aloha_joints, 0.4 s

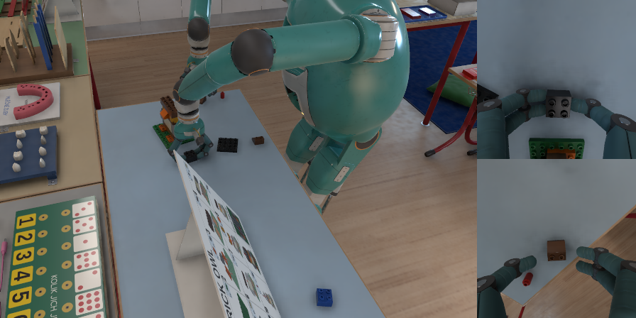R joints 72 72 -74 125 73 -75 116, 370 -230 38, 1 0 -100, 72 -69 1, 56, tips 0 -37 135, 12 36 136, -12 36 136. L joints 109 35 -117 89 -78 48 78, 479 75 3, 0 0 -100, 99 15 0, 28, tips 0 25 130, 12 -20 131, -12 -20 131. Torso joints 452. Base. Camera 664 995 804, -26 -71 -65, -95 32 3
[1.911, 0.611, -2.051, 1.550, -1.365, 0.843, 1.363, 0.23, 0.000, 0.025, 0.130, 0.012, -0.020, 0.131, -0.012, -0.020, 0.131, 1.253, 1.253, -1.297, 2.182, 1.267, -1.311, 2.017, 0.44, 0.000, -0.037, 0.135, 0.012, 0.036, 0.136, -0.012, 0.036, 0.136, 0.452, 0.000, 0.000, 0.000]

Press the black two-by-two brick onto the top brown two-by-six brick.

[1.929, 0.623, -2.042, 1.564, -1.354, 0.858, 1.360, 0.09, 0.000, 0.007, 0.121, 0.012, -0.005, 0.124, -0.012, -0.005, 0.124, 1.253, 1.253, -1.297, 2.182, 1.267, -1.311, 2.017, 0.44, 0.000, -0.037, 0.134, 0.012, 0.036, 0.136, -0.012, 0.036, 0.135, 0.452, 0.000, 0.000, 0.000]
